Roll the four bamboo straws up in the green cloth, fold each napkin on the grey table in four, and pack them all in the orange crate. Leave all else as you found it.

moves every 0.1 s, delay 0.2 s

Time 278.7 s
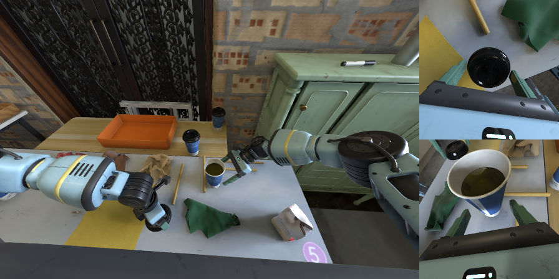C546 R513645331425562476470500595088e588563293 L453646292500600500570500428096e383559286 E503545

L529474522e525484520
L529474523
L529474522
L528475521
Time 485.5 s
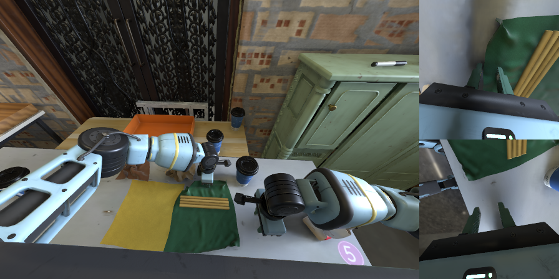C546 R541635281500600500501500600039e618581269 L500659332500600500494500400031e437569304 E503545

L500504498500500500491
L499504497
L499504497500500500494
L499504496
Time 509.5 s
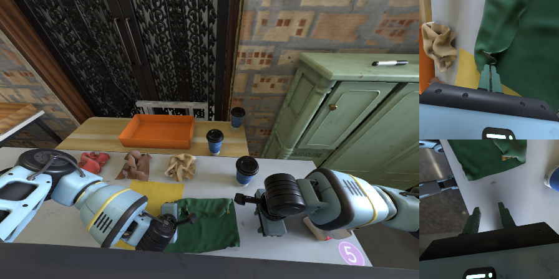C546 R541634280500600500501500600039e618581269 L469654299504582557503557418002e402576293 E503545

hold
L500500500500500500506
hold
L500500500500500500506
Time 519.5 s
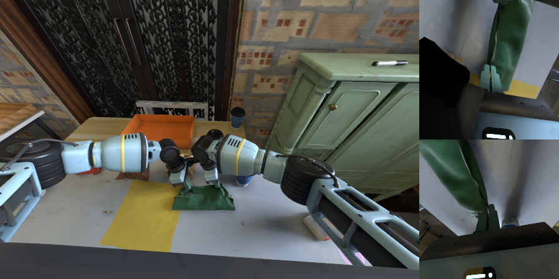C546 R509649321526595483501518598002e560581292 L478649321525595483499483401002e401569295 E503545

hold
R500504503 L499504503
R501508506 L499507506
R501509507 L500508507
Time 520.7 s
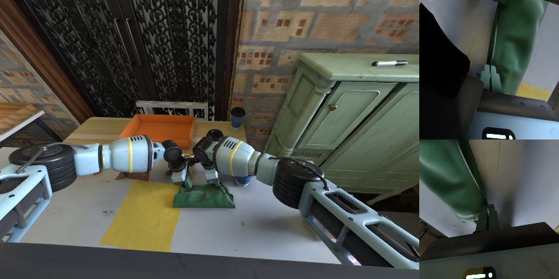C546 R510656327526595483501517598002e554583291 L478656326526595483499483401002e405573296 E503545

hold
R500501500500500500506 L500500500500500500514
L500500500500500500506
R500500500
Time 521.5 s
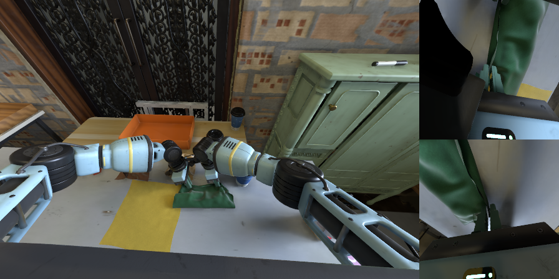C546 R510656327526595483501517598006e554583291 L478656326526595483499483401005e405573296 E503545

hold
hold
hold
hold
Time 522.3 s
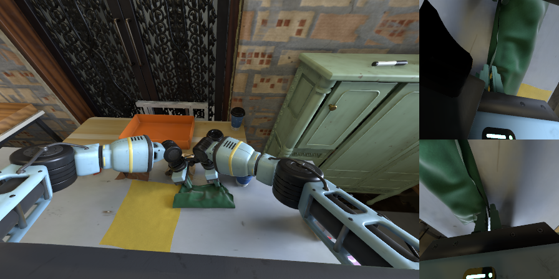C546 R510656327526595483501517598006e554583291 L478656326526595483499483401005e405573296 E503545

hold
hold
hold
hold
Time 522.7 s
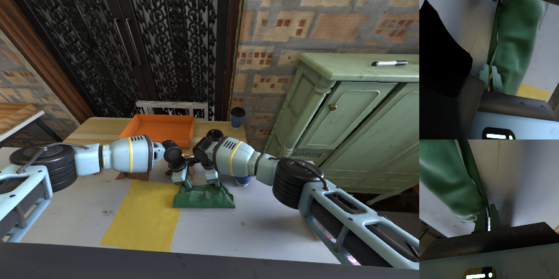C546 R510656327526595483501517598006e554583291 L478656326526595483499483401005e405573296 E503545

hold
hold
hold
hold
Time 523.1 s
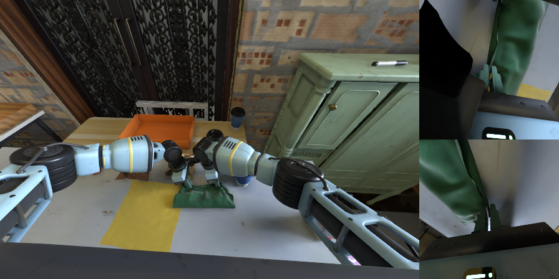C546 R510656327526595483501517598006e554583291 L478656326526595483499483401005e405573296 E503545

hold
hold
hold
hold
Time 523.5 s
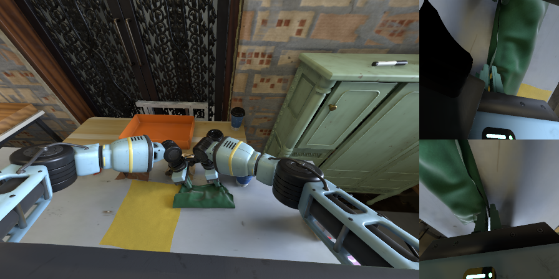C546 R510656327526595483501517598006e554583291 L478656326526595483499483401005e405573296 E503545

hold
hold
hold
hold
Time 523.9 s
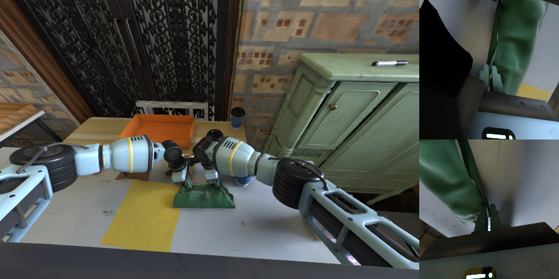C546 R510656327526595483501517598006e554583291 L478656326526595483499483401005e405573296 E503545

hold
hold
hold
hold
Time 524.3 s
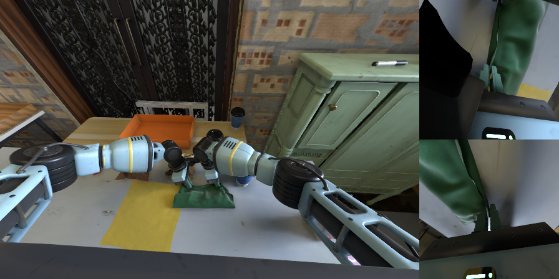C546 R510656327526595483501517598006e554583291 L478656326526595483499483401005e405573296 E503545

hold
hold
hold
hold
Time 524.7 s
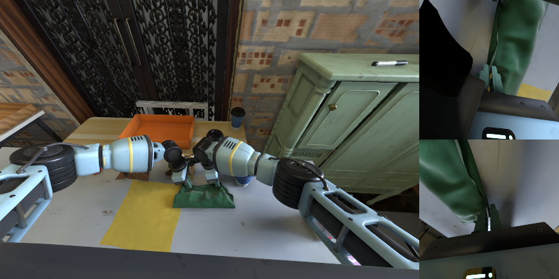C546 R510656327526595483501517598006e554583291 L478656326526595483499483401005e405573296 E503545

hold
hold
hold
hold
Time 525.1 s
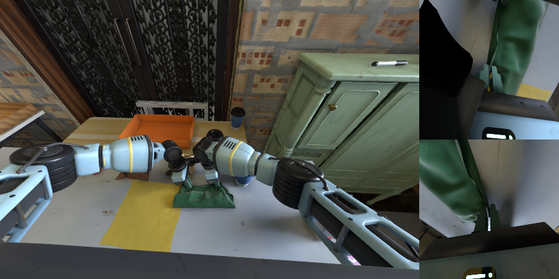C546 R510656327526595483501517598006e554583291 L478656326526595483499483401005e405573296 E503545

hold
hold
hold
hold
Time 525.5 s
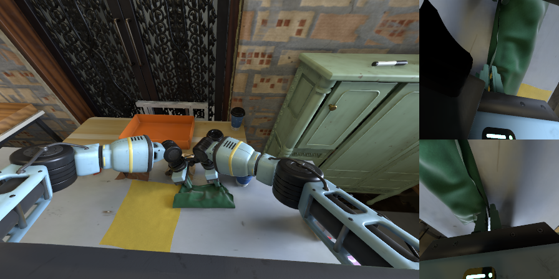C546 R510656327526595483501517598006e554583291 L478656326526595483499483401005e405573296 E503545

hold
hold
hold
R500500500500500500506 L500500500500500500507
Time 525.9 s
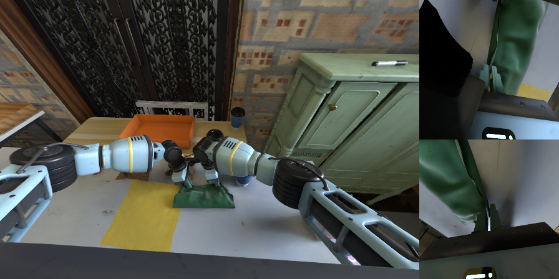C546 R510656327526595483501517598006e554583291 L478656326526595483499483401005e405573296 E503545

hold
hold
hold
hold
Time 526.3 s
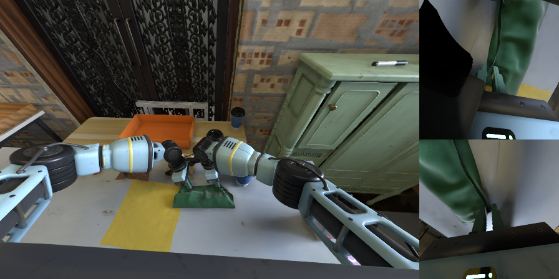C546 R510656327526595483501517598012e554583291 L478656326526595483499483401012e405573296 E503545

hold
hold
hold
hold
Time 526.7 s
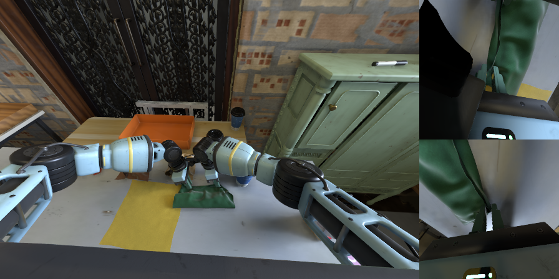C546 R510656327526595483501517598012e554583291 L478656326526595483499483401012e405573296 E503545

hold
hold
hold
hold
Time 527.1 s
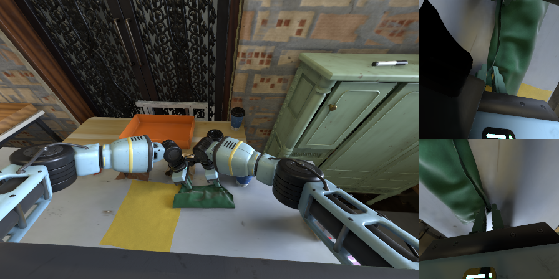C546 R510656327526595483501517598012e554583291 L478656326526595483499483401012e405573296 E503545

hold
hold
hold
hold
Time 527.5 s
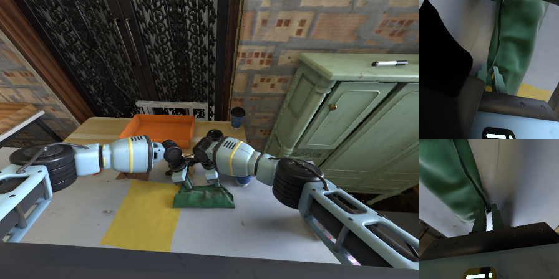C546 R510656327526595483501517598012e554583291 L478656326526595483499483401012e405573296 E503545

hold
hold
hold
hold
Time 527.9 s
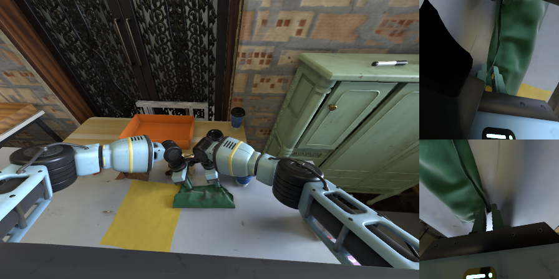C546 R510656327526595483501517598012e554583291 L478656326526595483499483401012e405573296 E503545

hold
hold
hold
hold
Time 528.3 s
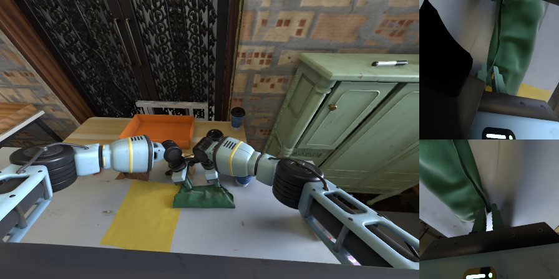C546 R510656327526595483501517598012e554583291 L478656326526595483499483401012e405573296 E503545

hold
hold
hold
hold
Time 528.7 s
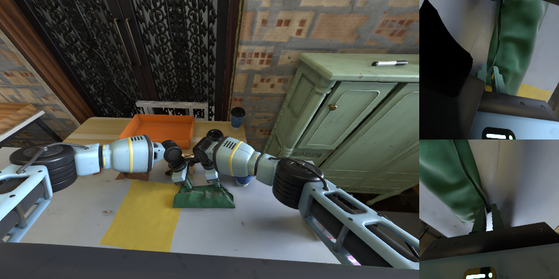C546 R510656327526595483501517598012e554583291 L478656326526595483499483401012e405573296 E503545

hold
hold
hold
hold
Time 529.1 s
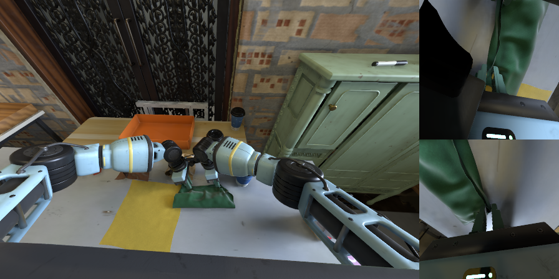C546 R510656327526595483501517598012e554583291 L478656326526595483499483401012e405573296 E503545

hold
hold
hold
hold
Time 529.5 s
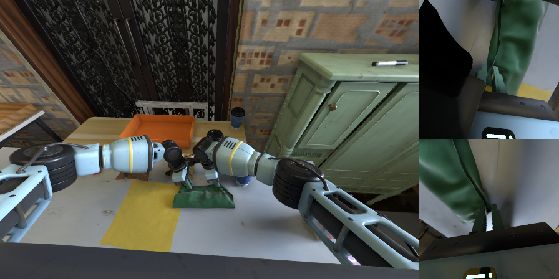C546 R510656327526595483501517598012e554583291 L478656326526595483499483401012e405573296 E503545

hold
hold
hold
hold
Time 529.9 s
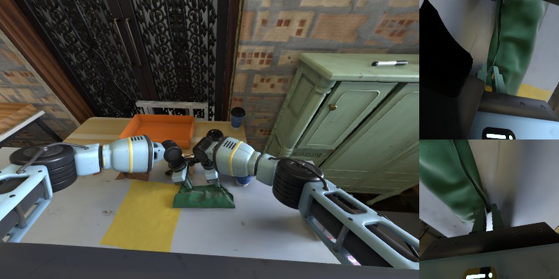C546 R510656327526595483501517598012e554583291 L478656326526595483499483401012e405573296 E503545

hold
hold
hold
hold
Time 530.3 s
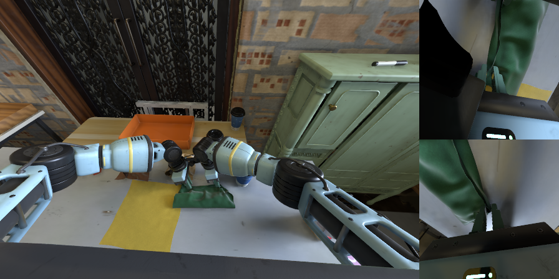C546 R510656327526595483501517598012e554583291 L478656326526595483499483401012e405573296 E503545

hold
hold
hold
hold
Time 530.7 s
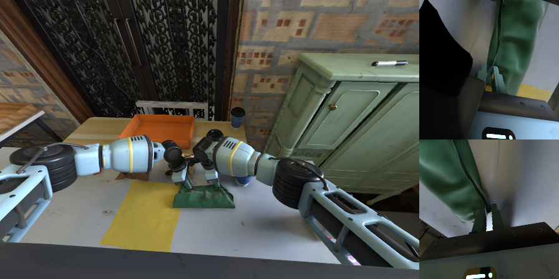C546 R510656327526595483501517598012e554583291 L478656326526595483499483401012e405573296 E503545

hold
R500500500500500500506 L500500500500500500506
hold
hold
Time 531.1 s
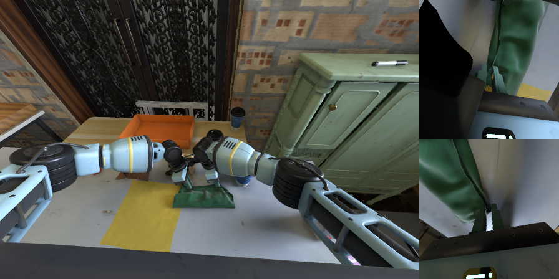C546 R510656327526595483501517598013e554583291 L478656326526595483499483401012e405573296 E503545

hold
R500499500
R499495502 L499496502
R498490503 L498491504
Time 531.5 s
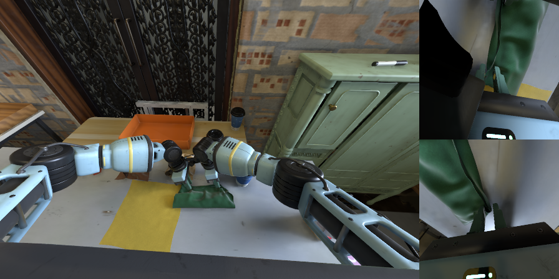C546 R510656327526595483501517598018e554583291 L478656326526595483499483401018e405573296 E503545

R497488503 L498488504
R497488502501500501516 L498488502500500500516e498490502
R498485496505500504500 L499486496504500503500
R500483489509501506531e537495504 L500483489509500506531
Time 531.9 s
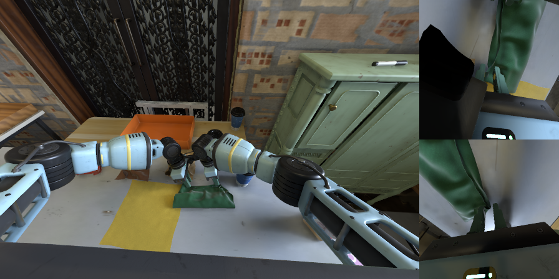C546 R509652328526595483501517599018e554582291 L477652328526595483499483401018e404572296 E503545

R501482484511501507500 L501483484511501508500
R501483482510501508517 L501484483511501508517
R500489479506500509500 L501490480507500508500
R501497475502500509515 L502497475502500509515
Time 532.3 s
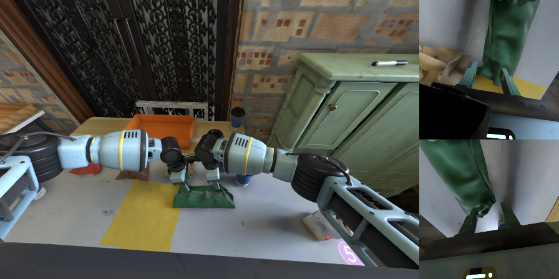C546 R509645323517598496501504600057e566580293 L477645323517599496499496400057e402564297 E503545

R501500473500500509500 L503499473500500510500
R501500474500500509500 L503500474500500509500e515496507
R501500484 L502500484500500505500
R500501494
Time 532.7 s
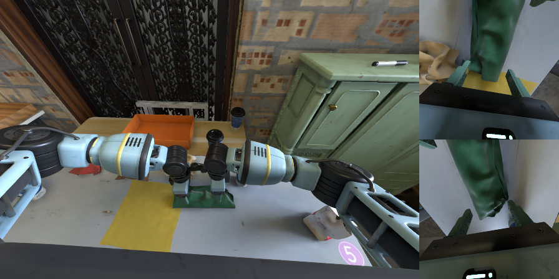C546 R509643312503600500501500600079e580582289 L478643312503600500499501400079e404561299 E503545

R499501500499500500500
hold
R500502500500500500496 L500502500500500500495
R499517498 L497516499
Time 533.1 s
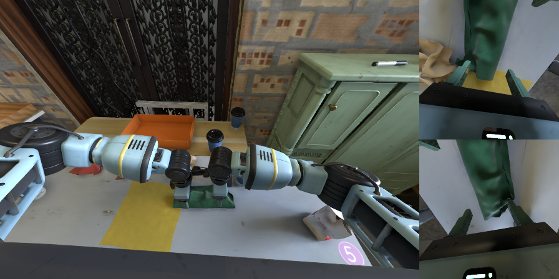C546 R509643309500600500501500600079e583584288 L478643310500600501499501400079e407561300 E503545

R497531497 L493529498
R497528497 L494526498499501500500
R499516499 L497515500
R500510500 L500510500500500500500
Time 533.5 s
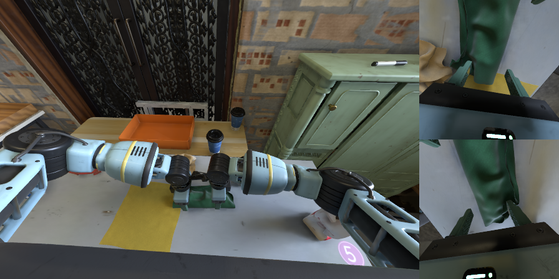C546 R508652308500600500501500600075e582587286 L477651309500600500499500400074e407564299 E503545

R501510500 L500510500
R500510500 L500510500
R500510500e499501500 L500509500
R500506500 L500506500
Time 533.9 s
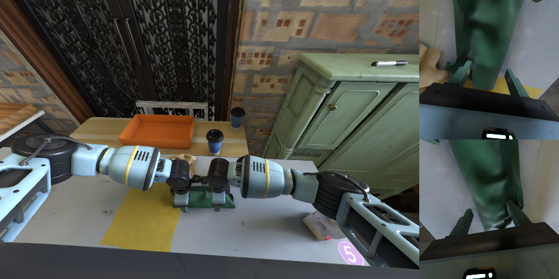C546 R508657308500600500501500600075e581590285 L476656309500600500499500400074e407568299 E503545

hold
hold
R500500500500500500496 L500500500500500500496
hold
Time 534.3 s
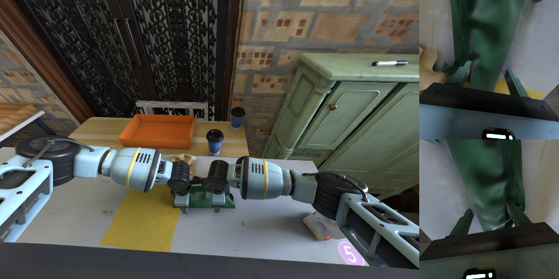C546 R508659308500600500501500600075e581590285 L476658309500600500499500400074e408569298 E503545

hold
hold
R500500500500500500496 L500500499500500500496
hold
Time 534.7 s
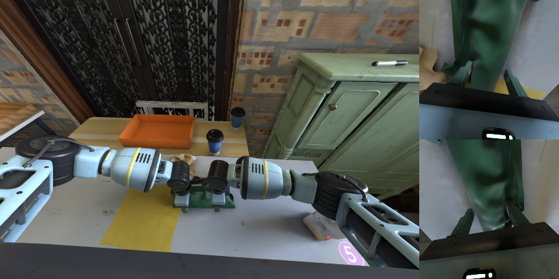C546 R508659308500600500501500600071e581590285 L476658309500600500499500400070e408569298 E503545

R500500500500500500496 L500500500500500500497
hold
R500500500500500500496 L500500500500500500496
hold
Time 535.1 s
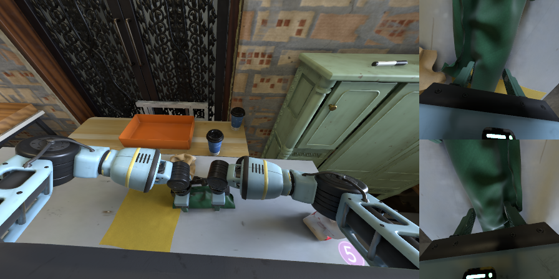C546 R508659308500600500501500600063e581590285 L476658309500600500499500400063e408569298 E503545

R500500500500500500497 L500500500500500500497
hold
R499500500500500500496 L500500500500500500496
hold
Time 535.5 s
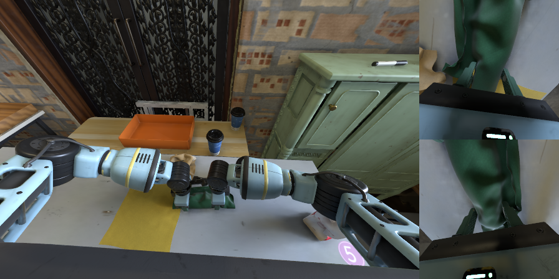C546 R508659308500600500501500600056e581590285 L476658309500600500499500400056e408569298 E503545

R500500500500500500497 L500500500500500500497
hold
R500500500500500500496 L500500499500500500496
hold
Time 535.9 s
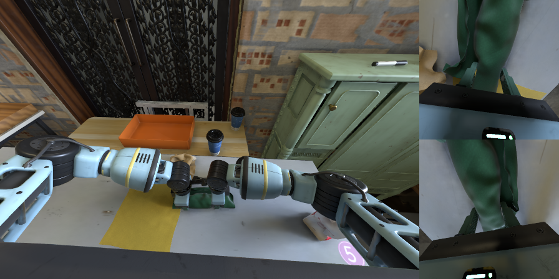C546 R508659308500600500501500600050e580590285 L476658309500600500499500400050e408569298 E503545

L500501500500500500497
hold
hold
hold
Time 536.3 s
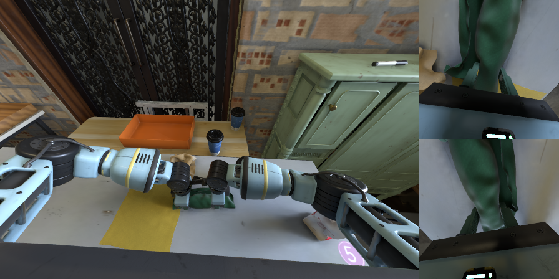C546 R508659308500600500501500600046e580590285 L476658309500600500499500400043e408569298 E503545

hold
hold
L500500500500500500505
hold
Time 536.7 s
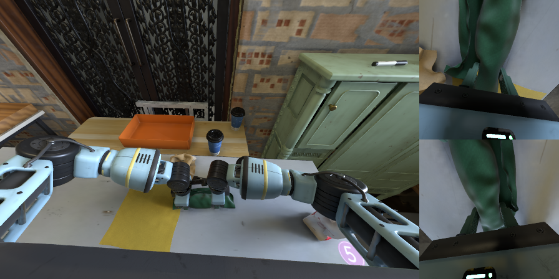C546 R508659308500600500501500600046e580590285 L476658309500600500499500400043e408569298 E503545

L500500500500500500497
hold
hold
hold
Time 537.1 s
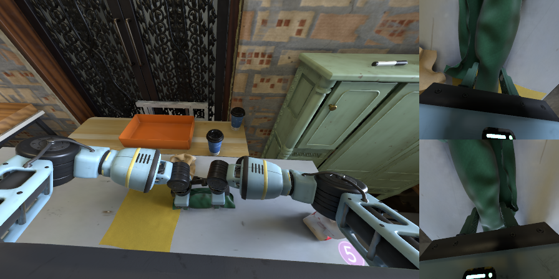C546 R508659308500600500501500600046e580590285 L476658309500600500499500400045e408569298 E503545

hold
hold
hold
hold
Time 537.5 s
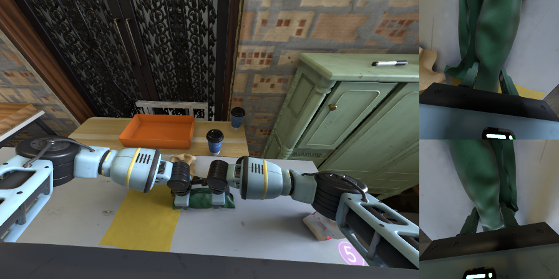C546 R508659308500600500501500600046e580590285 L476658309500600500499500400045e408569298 E503545

hold
hold
hold
hold
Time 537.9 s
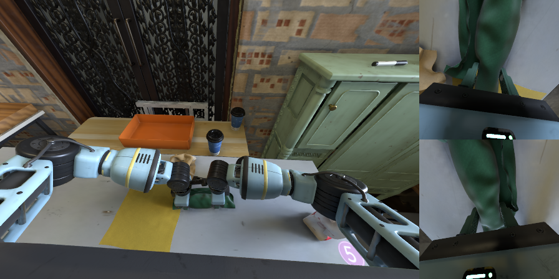C546 R508659308500600500501500600046e580590285 L476658309500600500499500400045e408569298 E503545

hold
hold
hold
hold
